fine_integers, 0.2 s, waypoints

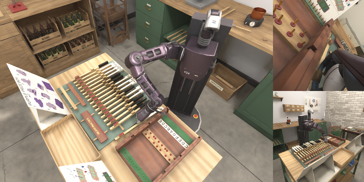R 494 -184 19, -9 -18 -98, 89 -45 0, 13, tips 14 19 90, 15 52 91, 5 37 62, -8 34 55, -18 33 50. Base. Camera 967 8 967, -56 -27 -78, -44 90 0
49398,-18433,1870,25776,15866,-2600,1335,1377,1854,9016,1487,5246,9109,514,3652,6153,-800,3403,5463,-1783,3267,4957,0,0,0

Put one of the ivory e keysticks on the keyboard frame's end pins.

49371,-18460,1931,25776,15865,-2600,0,1392,2207,8938,1545,4920,8933,513,3649,5875,-800,3401,5216,-1697,3268,4761,-3,0,0
